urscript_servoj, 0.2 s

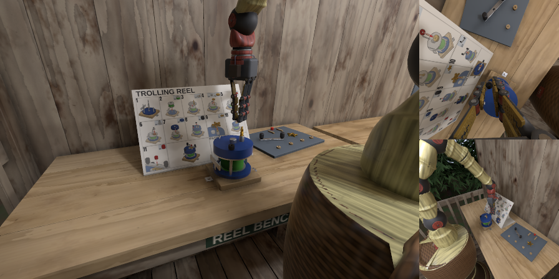R joints 5 1 31 108 0 38 -111, 488 -38 184, 1 -1 -100, -96 -29 -1, 15. Torso joints 280. Camera 9 408 361, 77 -52 -38, -56 -83 -1
servoj([0.0822, 0.0259, 0.5488, 1.8906, -0.0086, 0.6642, -1.9442])
rq_move(225)
set_torso([0.280])

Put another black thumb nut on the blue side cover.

servoj([-0.0205, 0.0127, 0.5417, 1.8963, 0.0065, 0.6874, -2.2022])
rq_move(239)
